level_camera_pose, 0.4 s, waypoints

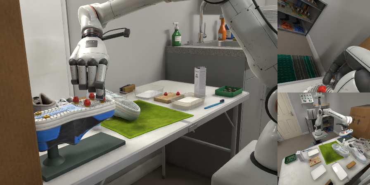R -119 215 774, 1 99 -12, 8 -12 -99, 8, tips 24 45 154, 25 88 157, 9 61 105, -14 57 94, -30 55 85. Base. Camera 1072, -1 24 97, 100 3 0
R470554444501599488508488401008t500500500i500500500m500500500r500500500l500500500 B500500500

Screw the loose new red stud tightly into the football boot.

R470554444501599488507488401003t500501500i500491500m500501500
